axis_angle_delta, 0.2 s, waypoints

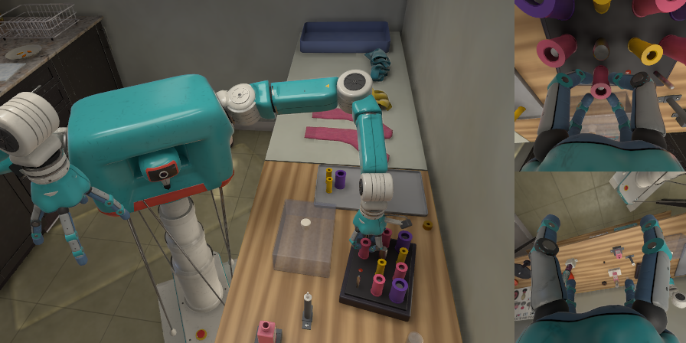R 468 -135 485, 0 0 -100, 0 100 0, 126, tips 0 -73 123, 72 0 123, 0 72 123, -72 0 123. L 433 485 102, -1 0 -100, 99 11 -1, 34, tips 0 24 122, 23 0 123, 0 -24 122, -24 0 122. Base. Camera 989 54 969, -73 19 -66, 31 95 -8

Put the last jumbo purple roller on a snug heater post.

right position: 0.0 0.0 0.0; rotation: 0.80 0.18 -0.57 0.1
left position: -1.3 0.3 2.3; rotation: 0.01 0.07 -1.00 1.3; gripper: 4.2; thumb: 0.0 0.4 0.0; index: 0.6 0.0 0.1; middle: 0.0 -0.5 0.1; ring: -0.5 0.0 0.1
base: 0.0 0.0 0.0
